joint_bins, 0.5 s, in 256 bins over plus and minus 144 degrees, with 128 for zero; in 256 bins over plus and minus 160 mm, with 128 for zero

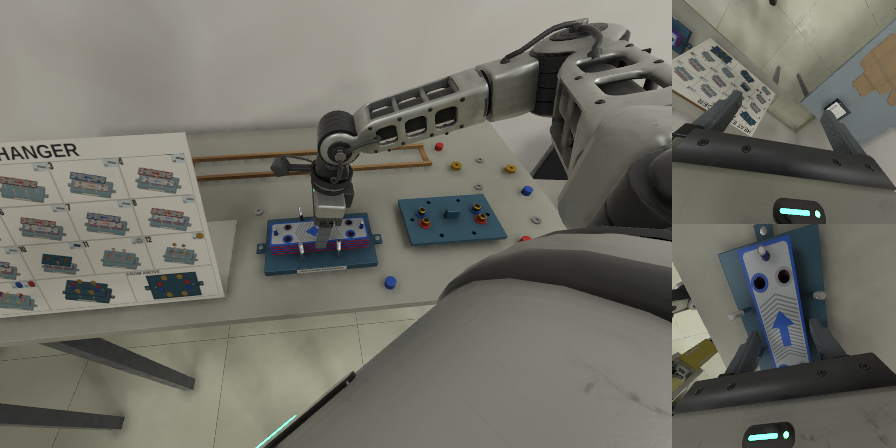R joints 79 60 -103 114 -104 62 -3, 395 -218 882, 8 16 -98, 86 -51 -1, 68. L joints -22 141 39 63 132 -113 10, 411 368 1352, 0 0 -100, 0 100 0, 110. Torso joints 463. Base. Head -36 52. Camera 101 -44 1329, 50 -36 -79, -59 -81 0

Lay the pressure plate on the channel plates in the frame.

133 132 132 133 132 135 134 158 128 128 128 128 128 128 128 255 128 128 128 128 128 128
